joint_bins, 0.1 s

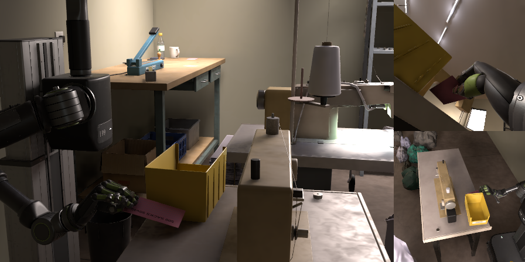R joints 105 146 33 120 41 -58 -172, 330 -345 821, 98 1 -17, 17 0 98, 1, tips 16 40 113, 25 58 111, 7 56 114, -11 55 112, -28 73 99. Torso joints 623. Camera 705 -1298 1218, -22 95 -22, 97 23 0

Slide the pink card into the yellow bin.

128 128 128 128 128 128 128 0 128 133 126 128 125 127 128 127 126 128 128 128 128 128 128 128
